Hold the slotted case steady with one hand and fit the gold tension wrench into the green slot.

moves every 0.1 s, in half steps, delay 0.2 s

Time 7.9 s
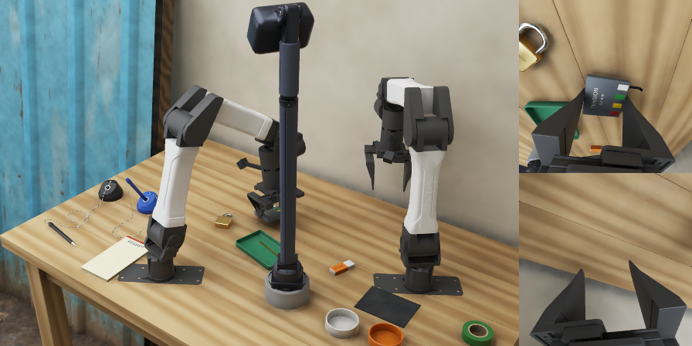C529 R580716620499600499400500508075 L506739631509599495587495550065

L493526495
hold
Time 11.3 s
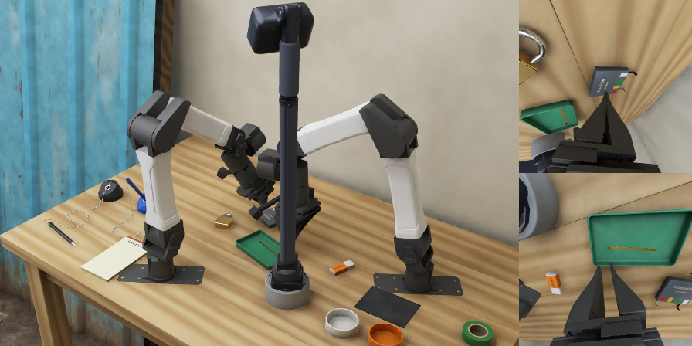C529 R510735587499600500425499566016 L503735630551586497574459553000

R478524485504500506500 L478550479495498513500
R486522492 L464554465486496520500
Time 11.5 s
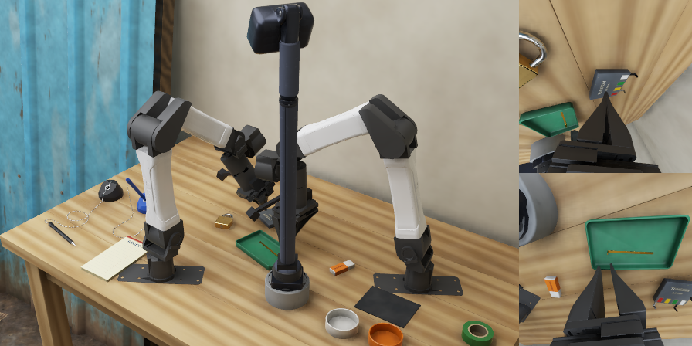C529 R507736585496600502425496566016 L503737629550586497574458553000

R495520496 L446562451478496528500
R503520497 L426580430468494537500
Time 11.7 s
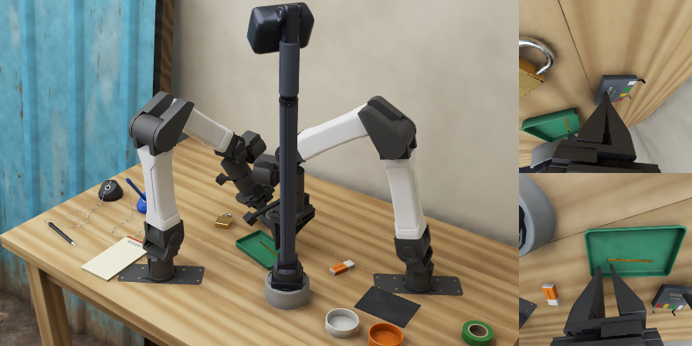C529 R505737584494600504425493566016 L502740629548587497575460553000

R505522498 L407594414462494543500
R504524500 L406596411459494544500
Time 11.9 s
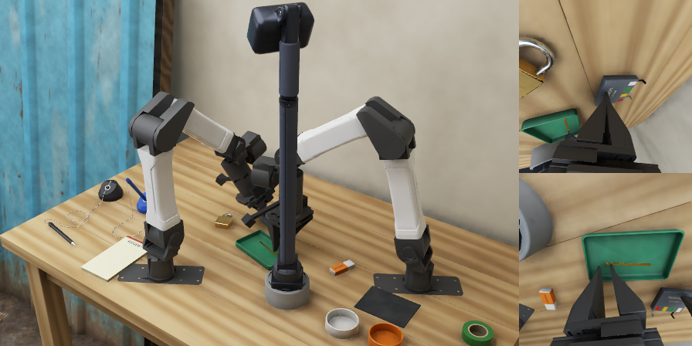C529 R504738584492600504425492566016 L502741628548588498575461553000

R503522499
R503518497
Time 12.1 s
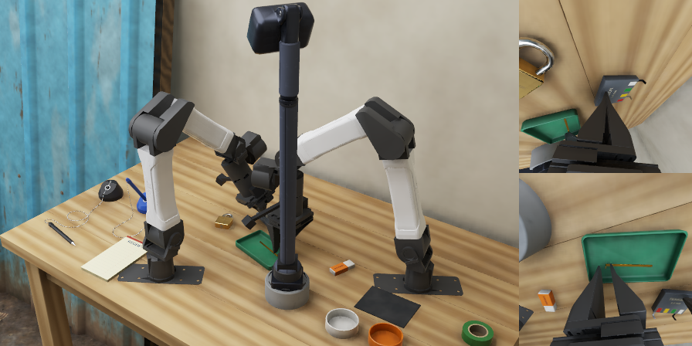C529 R504740584493600504425492566016 L502741628547588498575462554000

hold
hold
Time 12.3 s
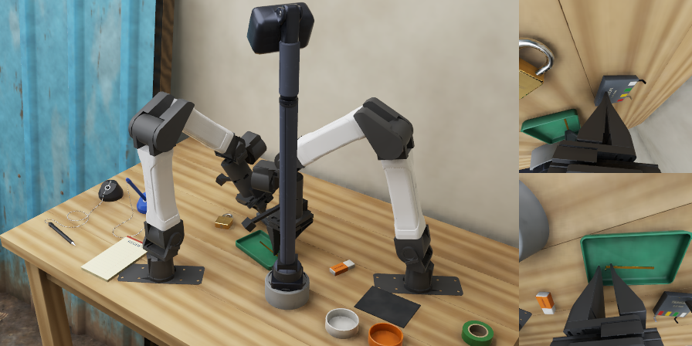C529 R504741584493600504425492566016 L502742628547588497575462554000

R503514499501502498484
hold
R507514498499500497500
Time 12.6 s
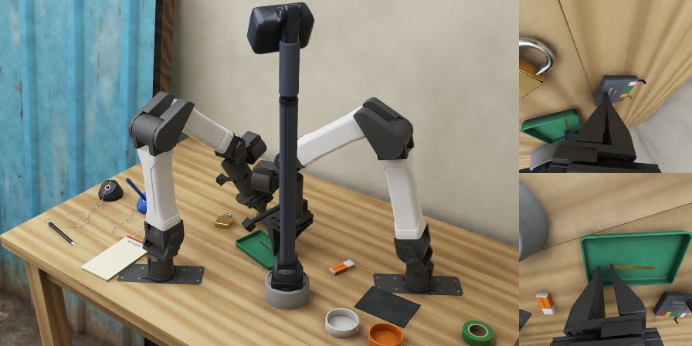C529 R504741584493600504425492566016 L501742628547588497575462554000

hold
hold
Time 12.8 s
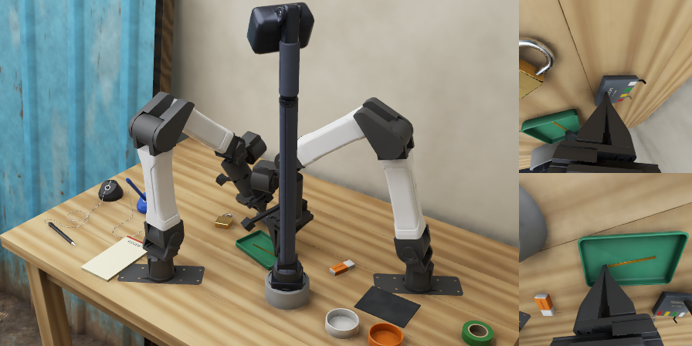C529 R503741584492600505426491566000 L502742628547588497575462554000

hold
R514498497500490496500
R523482502502480494500
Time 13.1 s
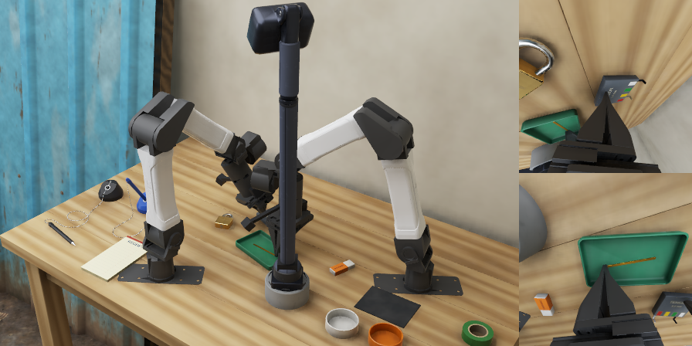C529 R503741584492600504426491566000 L502742628547588497575462554000

R533460519502470494500
R536440544504466500500
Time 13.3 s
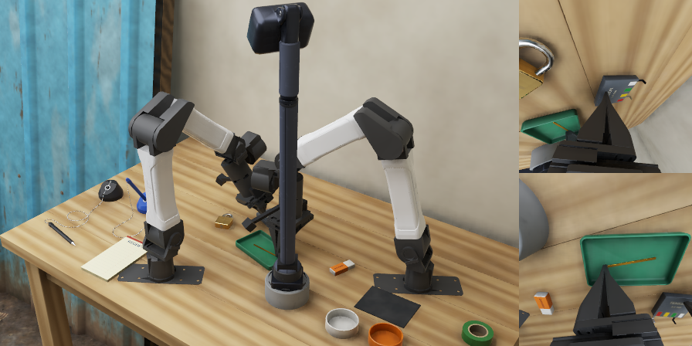C529 R504741584492600504424491565000 L502742628547588497575462554000

R536438566505462504500
R537450575505460504500
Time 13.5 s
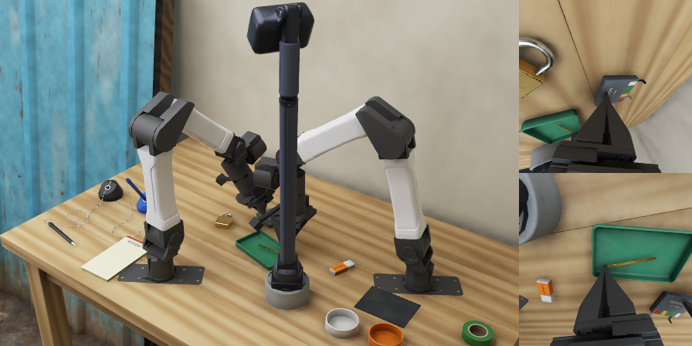C529 R509738586496600503416495554000 L502742628547588497575462554000

R540466578506460500500
R543478581504460500500
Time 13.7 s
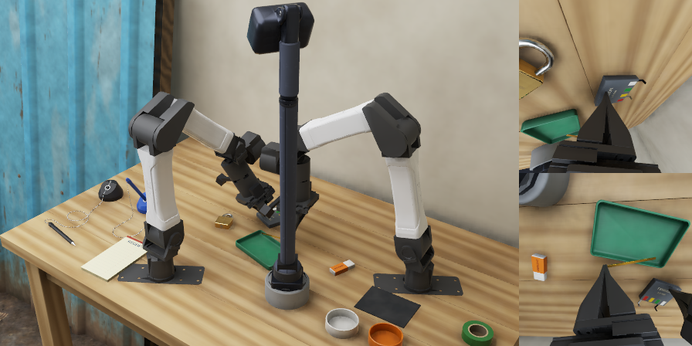C529 R513733592495600504410493543000 L502742628547588497575462554000

R540492584503460497500
R537502586501462496500
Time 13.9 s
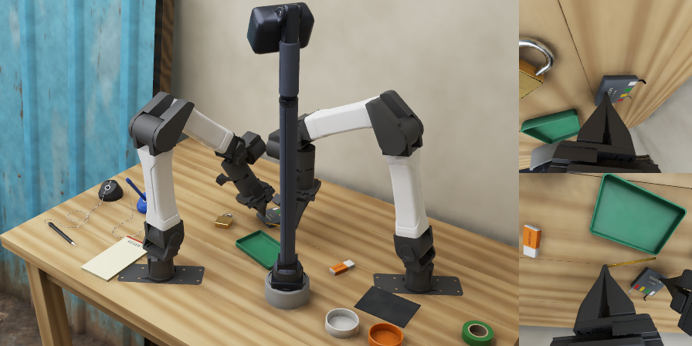C529 R517729600493600506405492529000 L502742628547588497575462554000

R532506588501462496500
R530508587501462496500
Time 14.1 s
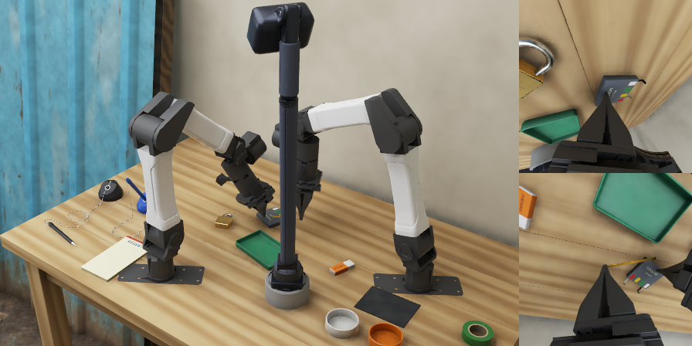C529 R521729609493600507402492516000 L502742628547588497575462554000

R527512590501460496500
R522516590501460496500
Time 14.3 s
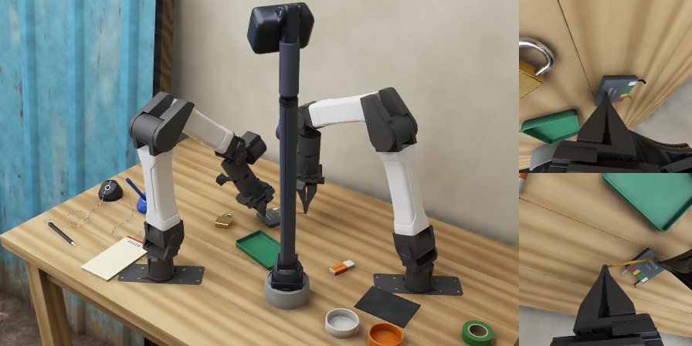C529 R525729617494600507400493503000 L502742628547588497575462554000

R515522592501460496500
R506528588501462496500 L406592411
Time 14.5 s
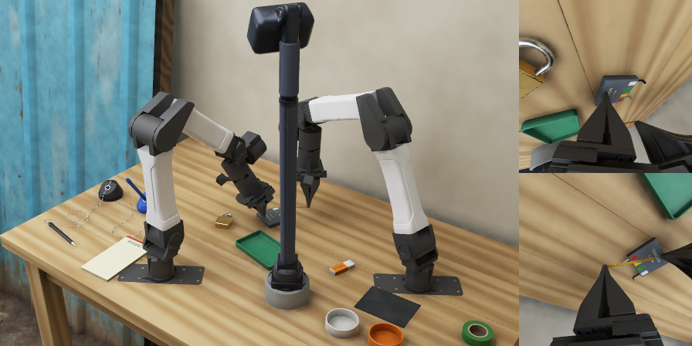C529 R527730626494600508401495489000 L502742628547588497575462554000

R495530578501462496500
R487532561500462496500
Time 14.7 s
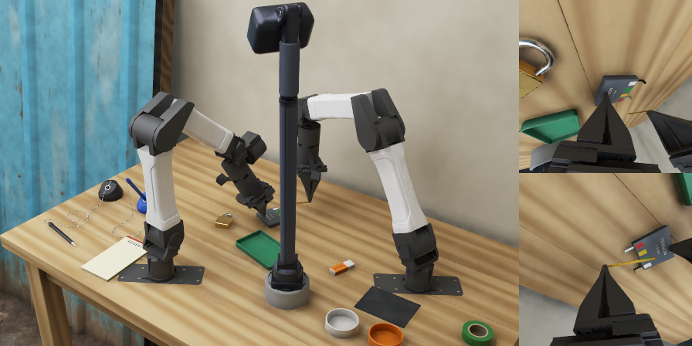C529 R529733636494599508403496475000 L502742628547588497575462554000

R485530544500466496500
R483530526498474495500
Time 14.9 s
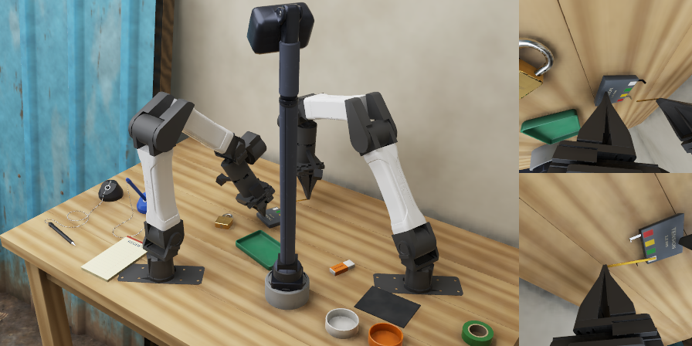C529 R528735643494599509407498462000 L502742628547588498575461554000

R491522512498484495500
hold
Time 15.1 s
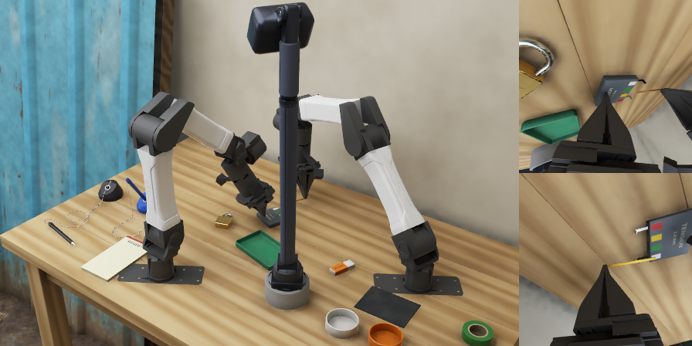C529 R526738647494599509412499452000 L502742628547588498575461554000

hold
hold
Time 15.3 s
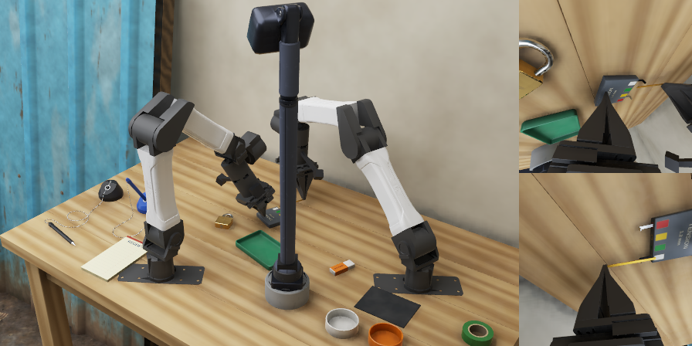C529 R526739648495599509414500449000 L502742628547588498575461554000

R515496495500500496500
R527488491500500494500
R519494484
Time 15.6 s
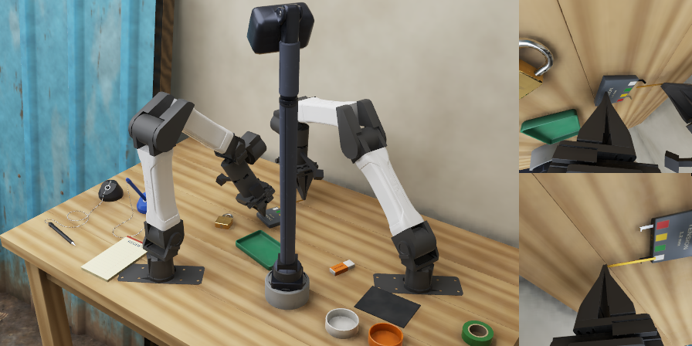C529 R525739648495599509414500449000 L502742628547588498575461554000

R505502487
R502514494501500498500
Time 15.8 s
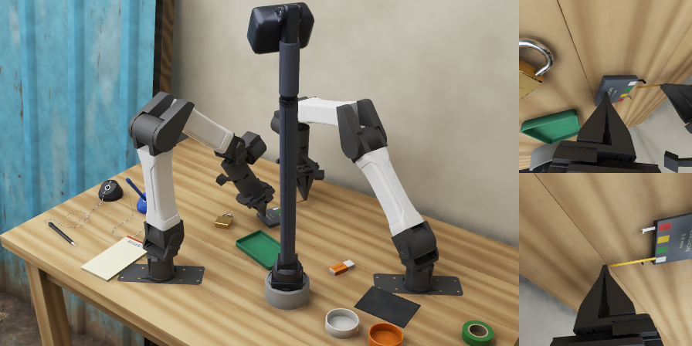C529 R528739648497600508414501449000 L502742628547588498575461554000

R501520496501500498500
R499514497501500498500
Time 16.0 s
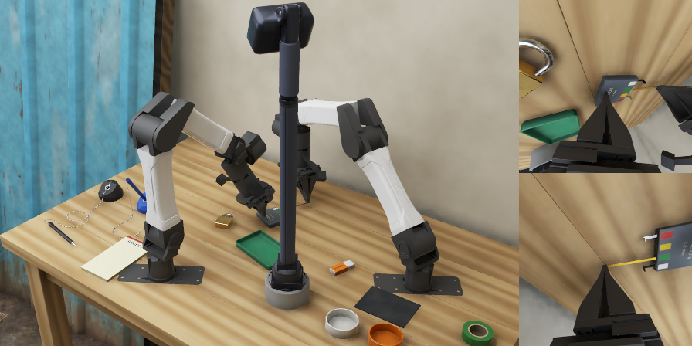C529 R528741646498600507414502449000 L502742628547588498575461554000

R499508497
hold
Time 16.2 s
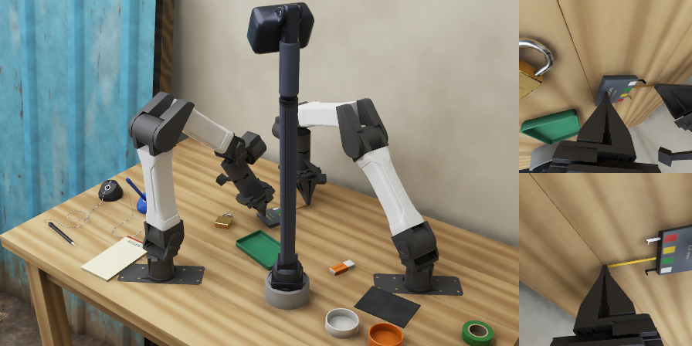C529 R528743646498600507414502449000 L502742628547588498575461554000

hold
R500500504500500500500
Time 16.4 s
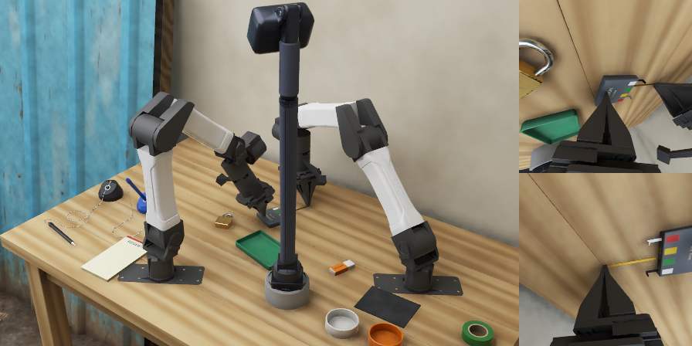C529 R528743646499600507414502449000 L502742628547588498575461554000

R501498509499500502500
hold
hold
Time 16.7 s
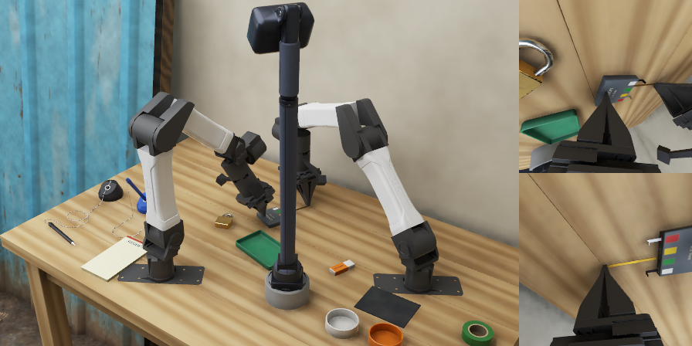C529 R529743646499600507414502449000 L502742628547588498575461554000

R500504504
hold
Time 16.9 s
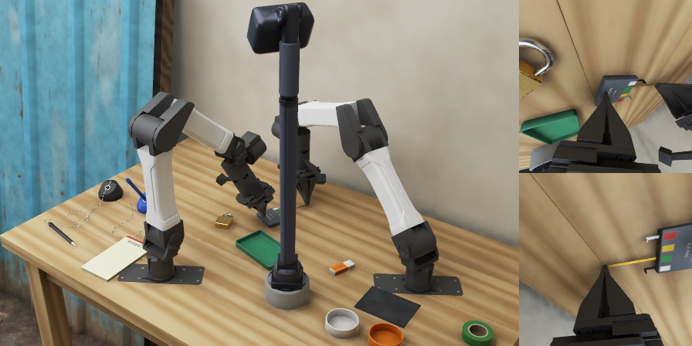C529 R528742646498600507414502449000 L502742628547588498575461554000

hold
R498508495496500500500
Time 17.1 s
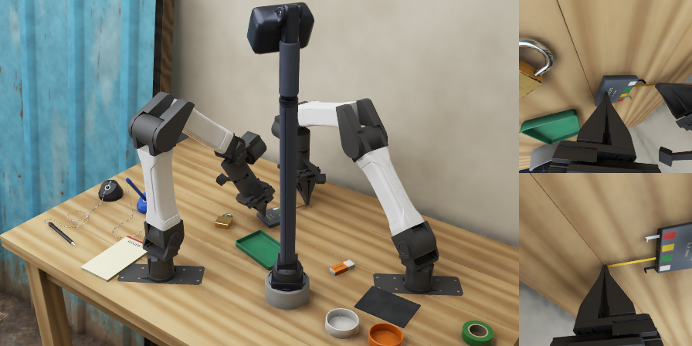C529 R528742647498600507414502449000 L502742628547588498575461554000

R495510490493502502500
R495512491495502502500
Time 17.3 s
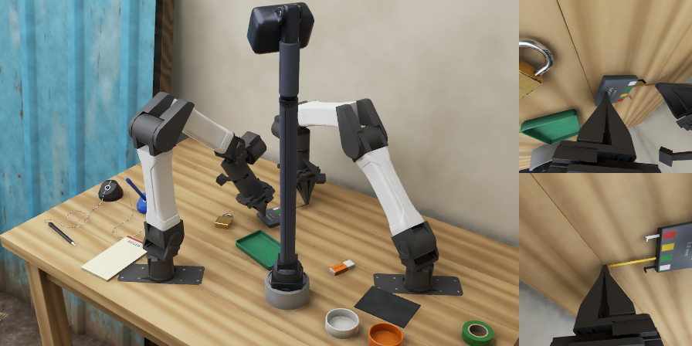C529 R528742647497600507414502449000 L502742628547588498575461554000

R493510495
R496512494495500502500
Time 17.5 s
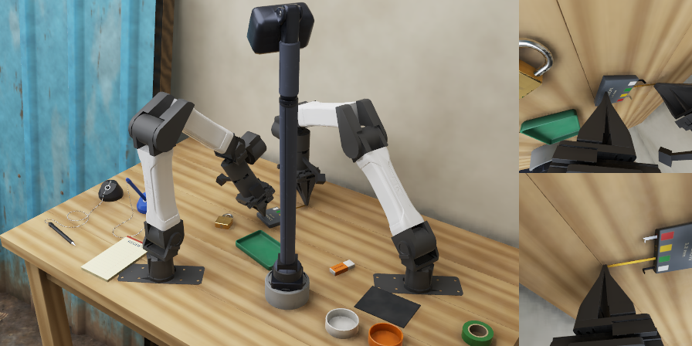C529 R527742646497600506414500449000 L502742628547588498575461554000

R494510493
R488510491495500502500
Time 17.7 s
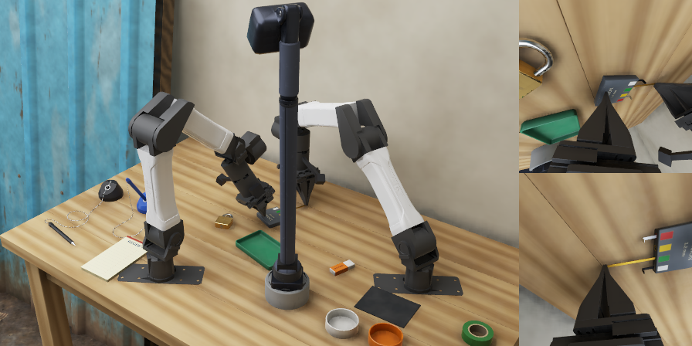C529 R527742646496600506414500449000 L502742628547588498575461554000

R490510494
hold
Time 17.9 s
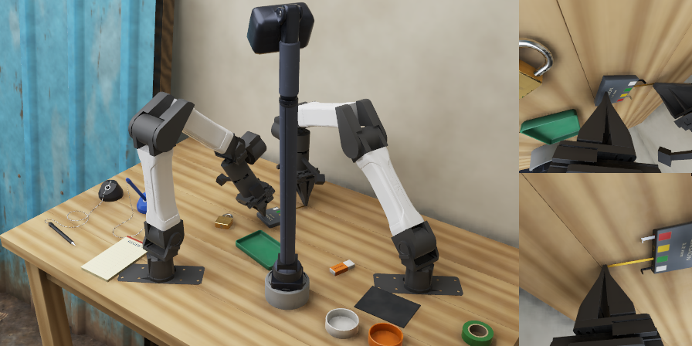C529 R526743645495600505414498449000 L502742628547588498575461554000

R493508495497500501500
R495508496
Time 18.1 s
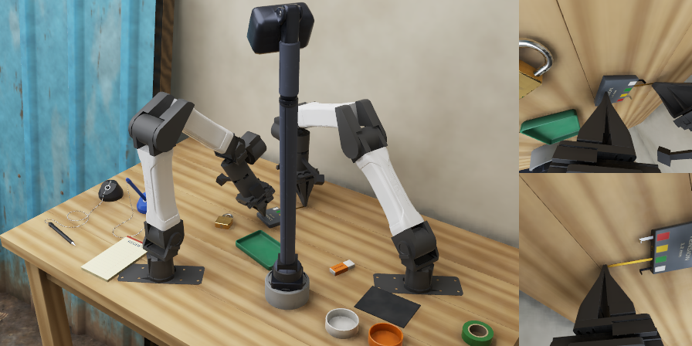C529 R526743645495600504414498449000 L502742628547588498575461554000

hold
R491506494
R476492490503500503500
R460478487507498505500
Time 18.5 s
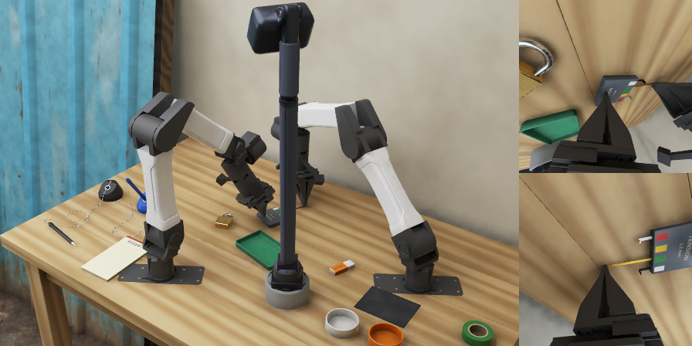C529 R526743645494600504414497449000 L502742628547588498575461554000

R454488480503498503500
R454500475499498504500
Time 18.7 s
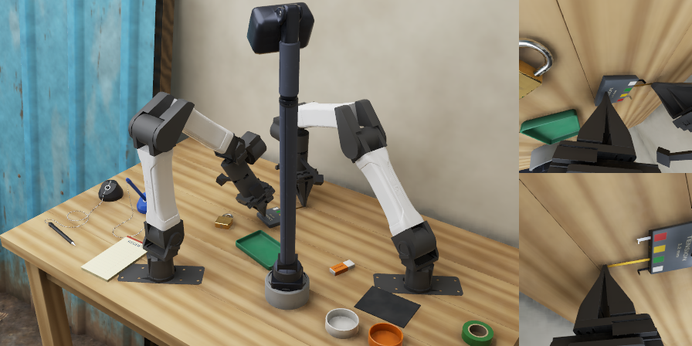C529 R525743645495600505414498449000 L502742628547588498575461554000

R454504475
R450504474497500507500
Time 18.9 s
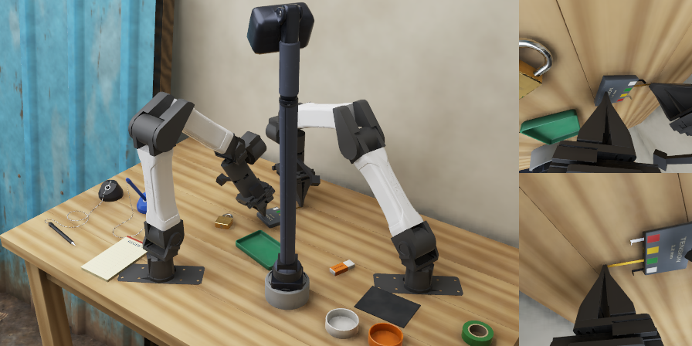C529 R522742643496600506414499448000 L502742628547588498575461554000

R449504471494500509500
R444504467494498510500
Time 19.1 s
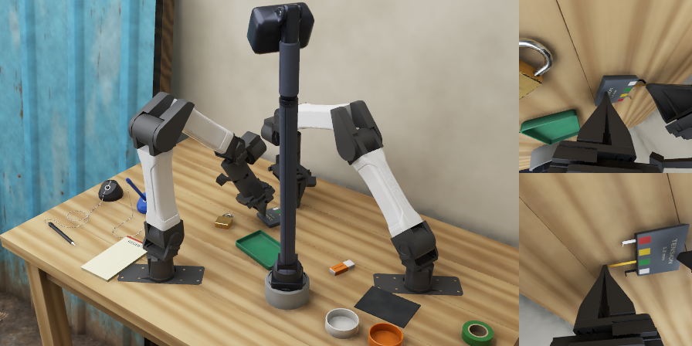C529 R520742642496600507415500448000 L502742628547588498575461554000

R439502465
R439502463493498512500
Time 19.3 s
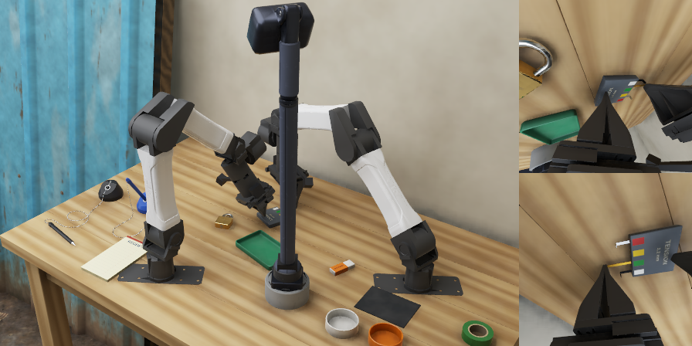C529 R518742641496600507414500448000 L502742628547588498575461554000

R446502468
R451502472492498514500
